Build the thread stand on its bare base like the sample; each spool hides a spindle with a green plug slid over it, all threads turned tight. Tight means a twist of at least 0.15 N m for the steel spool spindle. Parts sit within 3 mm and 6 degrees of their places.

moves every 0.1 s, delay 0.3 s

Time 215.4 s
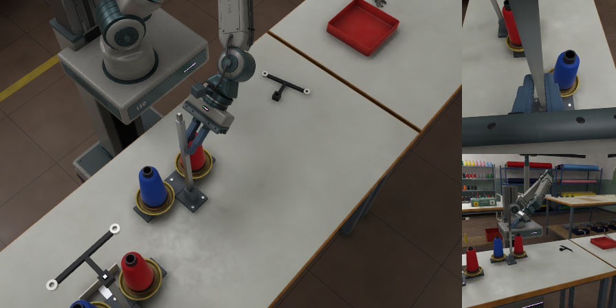C560 R477754401449565444426500567013e495674511

R500506500
R500506500
R500506501
R500505501
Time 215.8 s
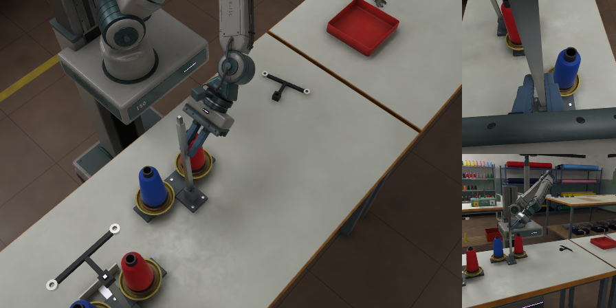C560 R477757400449565444426500567013e497675510

R500505500e505505499
R500505500501501500500e505505498
R500506500
R500506500500500500500
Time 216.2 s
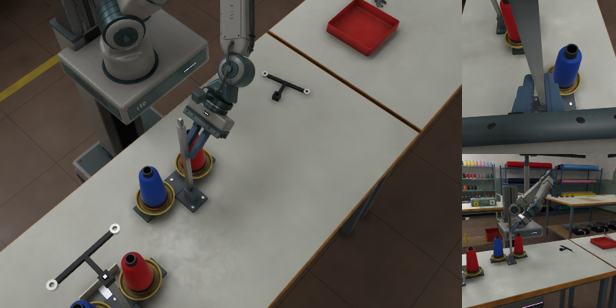C560 R477759401449565444426500567013e498677510

R499506500
R500506500
R500505500
R500500500
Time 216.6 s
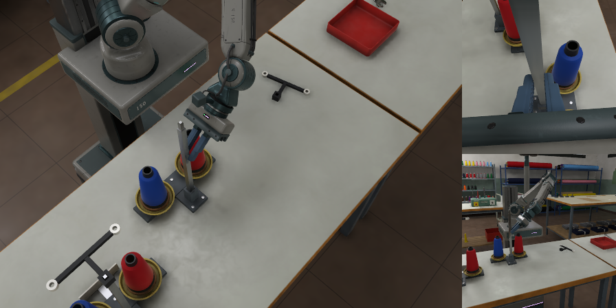C560 R477762400449566444427500568013e500678509

hold
hold
hold
hold
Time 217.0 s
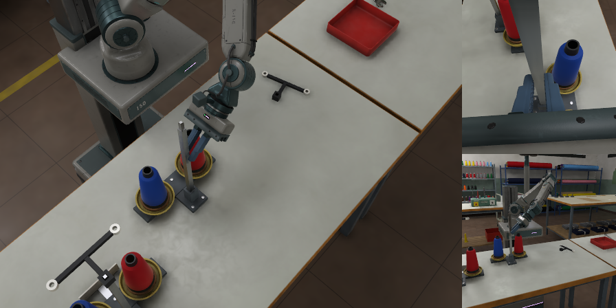C560 R477762401449565444426500568013e501679509

hold
R500500500500500500518
hold
hold
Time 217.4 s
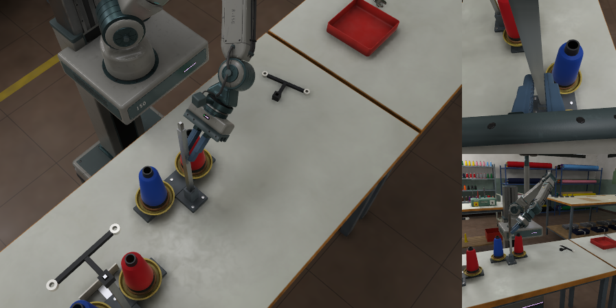C560 R477762401449565444426500568013e500679509

hold
R501499502
R505496505
R511492512
